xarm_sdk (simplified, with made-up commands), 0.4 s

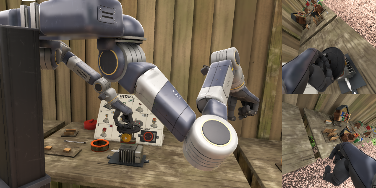R 434 -430 311, 0 0 -100, 94 -34 0, 11, tips 17 29 107, 18 66 108, 6 44 74, -10 40 66, -21 39 59. L 411 85 164, 0 0 -100, -54 84 0, 0, tips 17 -35 106, 19 -56 108, 6 -44 63, -10 -42 57, -22 -41 52. Base. Camera -352 -630 533, 77 62 -18, 63 -77 3
right.set_servo_cartesian([433.6, -430.2, 310.6, -179.9, 0.2, 70.0])
right.set_gripper_position(97)
right.move_thumb(17.2, 28.7, 106.7)
right.move_index(17.6, 65.7, 107.9)
right.move_middle(6.1, 43.5, 74.1)
right.move_ring(-9.8, 40.2, 65.9)
right.move_little(-21.5, 38.9, 59.1)
left.set_servo_cartesian([410.8, 84.9, 164.1, 180.0, -0.3, -147.3])
left.set_gripper_position(0)
left.move_thumb(17.2, -35.3, 105.7)
left.move_index(18.5, -56.0, 108.1)
left.move_middle(6.2, -43.8, 63.2)
left.move_ring(-9.9, -41.8, 56.8)
left.move_little(-21.9, -41.4, 51.7)
base.move(0.0, 0.0, 0.0)

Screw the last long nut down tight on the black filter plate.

right.set_servo_cartesian([432.9, -431.1, 310.5, -179.9, 0.2, 70.1])
right.move_thumb(16.5, 28.5, 106.7)
right.move_index(17.5, 65.4, 107.8)
right.move_middle(6.0, 43.6, 74.3)
right.move_ring(-9.8, 40.1, 65.8)
right.move_little(-21.0, 38.9, 58.7)
left.set_servo_cartesian([411.2, 84.0, 163.9, 180.0, 0.3, -160.6])
left.move_thumb(18.8, -46.1, 100.3)
left.move_index(20.9, -44.3, 101.2)
left.move_middle(6.2, -44.6, 62.7)
left.move_ring(-9.9, -42.6, 56.1)
left.move_little(-21.8, -42.1, 51.1)
base.move(-0.1, 0.0, 0.0)
